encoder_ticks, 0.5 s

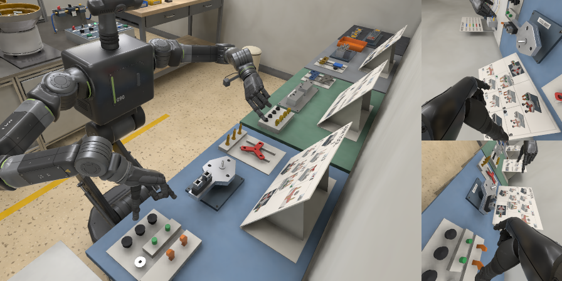R joints 65 68 -49 110 91 -63 -46, 489 -276 997, 41 -11 -91, 26 96 0, 72, tips 15 -12 123, 15 106 124, 6 44 74, -10 40 66, -21 39 60. L joints 76 64 -57 116 67 -46 -36, 553 227 1085, 78 13 -61, -25 96 -11, 72, tips 15 12 123, 15 -106 124, 6 -43 74, -10 -40 66, -21 -39 60. Torso joints 270. Base. Camera 847 -593 1613, -42 66 -63, 81 58 7
2788,2822,1487,3304,3081,1328,1526,72,15,-12,123,15,106,124,6,44,74,-10,40,66,-21,39,60,2907,2780,1395,3367,2813,1522,1641,72,15,12,123,15,-106,124,6,-43,74,-10,-40,66,-21,-39,60,270,0,0,2048

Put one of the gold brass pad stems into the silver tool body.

2788,2822,1487,3304,3081,1327,1527,72,15,-12,123,16,106,124,6,44,74,-10,40,66,-21,39,60,2896,2771,1366,3343,2988,1380,1641,72,15,12,123,16,-106,124,6,-43,74,-10,-40,66,-21,-39,60,270,0,0,2048
